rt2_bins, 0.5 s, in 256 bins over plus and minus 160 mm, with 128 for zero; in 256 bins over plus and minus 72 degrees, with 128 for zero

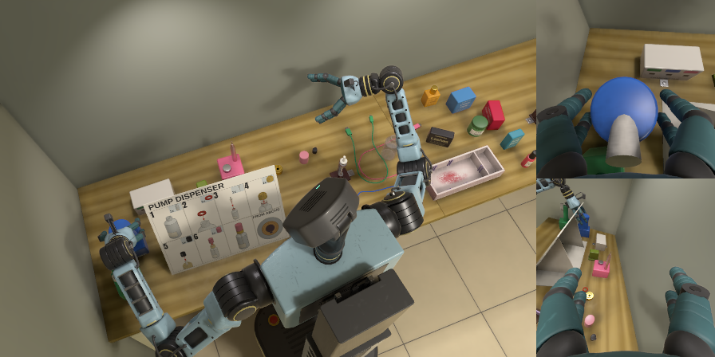R 504 -232 318, 41 85 -35, 89 -28 37, 112, tips 19 -66 131, 19 66 131, -19 66 131, -19 -66 131. L 462 461 123, 62 -4 -78, -6 -100 0, 89, tips 19 52 131, 19 -52 131, -19 -52 131, -19 52 131. Base. Camera -221 260 1472, 42 -18 -89, -45 -89 -3

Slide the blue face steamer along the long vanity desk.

0 128 128 128 128 128 128 0 128 128 128 128 128 128 128 128 128 128 128 128 129 128 128 128 128 128 75 128 124 128 128 132 128 128 132 128 128 124 128 128 128 128
